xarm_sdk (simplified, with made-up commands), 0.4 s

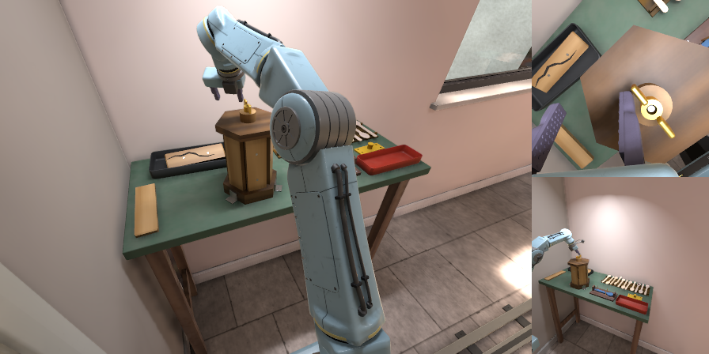R 694 -15 1346, 42 -25 -87, -51 -86 0, 59. Base. Head -21 38. Camera 22 154 1593, 74 -28 -61, -35 -94 0
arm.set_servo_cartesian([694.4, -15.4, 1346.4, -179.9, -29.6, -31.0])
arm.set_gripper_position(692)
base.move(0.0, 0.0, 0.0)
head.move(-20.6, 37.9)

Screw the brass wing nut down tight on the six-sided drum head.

arm.set_servo_cartesian([669.0, -41.1, 1356.2, -179.9, -29.6, -23.0])
arm.set_gripper_position(429)
base.move(0.0, -0.1, 0.0)
head.move(-20.4, 37.9)
